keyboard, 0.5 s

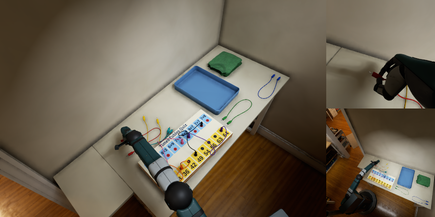R -302 1050 592, -23 97 0, -33 -8 94, 1, tips 17 35 107, 19 56 109, 7 45 63. Base. Camera 1098, -6 79 61, 100 8 0

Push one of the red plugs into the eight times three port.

> a10 f41 w4 k5 e6 j3 x1 thumb -2 -15 9 index -3 13 10
